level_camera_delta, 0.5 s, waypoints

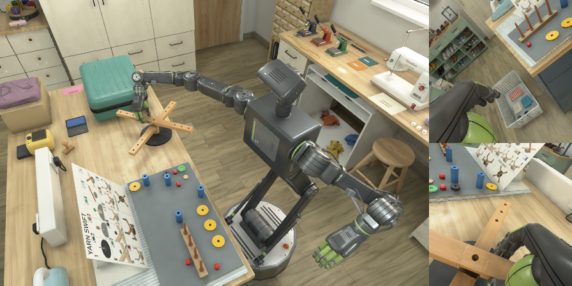R -369 1048 1186, 30 95 -12, -37 0 -93, 28, tips 14 25 124, 24 67 125, 6 68 125, -10 43 56, -22 42 51. L 392 943 407, 1 100 0, 92 0 40, 96, tips 15 12 123, 21 -106 124, 4 -106 125, -13 -107 122, -28 -104 102. Base. Camera 1150, 0 72 69, 100 0 0

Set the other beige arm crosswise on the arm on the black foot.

R500510500500505499485t503534488i498483494m499484494r500500500l501499501 L500500500 B500500500
